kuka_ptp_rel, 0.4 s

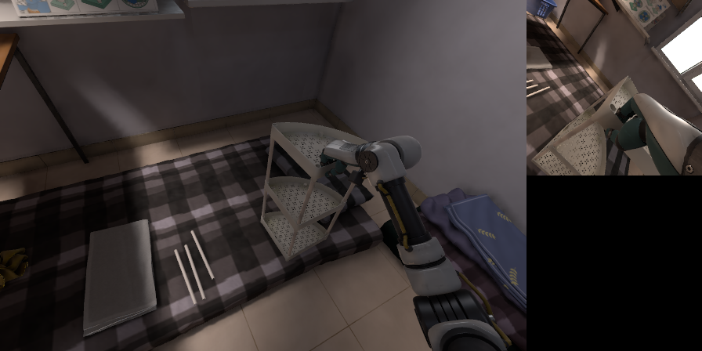R joints 36 39 100 51 -70 -19, 620 -386 710, 21 -2 -98, 89 42 18, 0, tips 17 38 124, 21 51 126, 5 49 123, -12 46 122, -26 48 108. Torso joints 133. Base. Head -17 32. Camera 214 -31 1208, 63 -25 -73, -28 -96 8

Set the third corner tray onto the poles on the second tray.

PTP_REL {A1 -1.57, A2 -0.19, A3 0.95, A4 -1.37, A5 2.08, A6 -0.36}
